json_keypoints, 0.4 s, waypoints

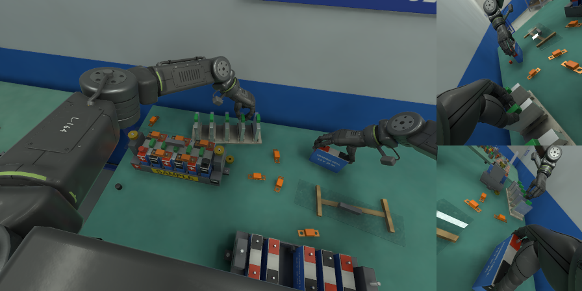R 543 -278 921, 0 0 -100, 34 94 0, 81, tips 12 -16 100, 17 96 101, 4 94 102, -10 89 102, -23 86 87. L 616 29 954, 0 0 -100, -19 98 0, 9, tips 13 -28 105, 20 -50 105, 5 -49 106, -9 -34 56, -18 -33 50. Base. Head 12 55. Camera 125 14 1469, 56 12 -82, 21 -98 0
{"right": {"points": [542.8, -278.1, 1040.7, 525.5, -324.9, 920.5, 559.8, -230.4, 920.8], "thumb": [12.3, -16.0, 100.0], "index": [17.4, 96.4, 100.7], "middle": [3.5, 94.2, 102.4], "ring": [-10.3, 89.3, 101.6], "little": [-23.4, 86.3, 86.6]}, "left": {"points": [616.1, 29.2, 1074.1, 613.1, 43.8, 954.2, 618.8, 15.0, 954.1], "thumb": [13.0, -27.9, 105.2], "index": [19.7, -50.4, 105.3], "middle": [4.9, -49.3, 106.1], "ring": [-8.6, -33.7, 56.0], "little": [-17.6, -33.2, 50.3]}, "base": [0.0, 0.0, 0.000], "head": [0.210, 0.959]}

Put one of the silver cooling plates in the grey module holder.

{"right": {"points": [542.7, -277.8, 1038.9, 525.2, -325.3, 919.1, 559.4, -230.7, 918.8], "thumb": [12.4, -6.7, 103.0], "index": [17.4, 85.4, 104.7], "middle": [3.5, 91.0, 103.4], "ring": [-10.4, 89.1, 101.7], "little": [-23.7, 87.6, 86.4]}, "left": {"points": [616.2, 29.4, 1083.2, 614.0, 39.4, 963.2, 617.9, 19.8, 963.2], "thumb": [13.9, -42.1, 99.8], "index": [18.8, -45.4, 103.6], "middle": [4.9, -42.5, 102.4], "ring": [-8.6, -33.7, 54.0], "little": [-17.6, -33.2, 48.3]}, "base": [-0.3, -0.1, 0.000], "head": [0.213, 0.959]}
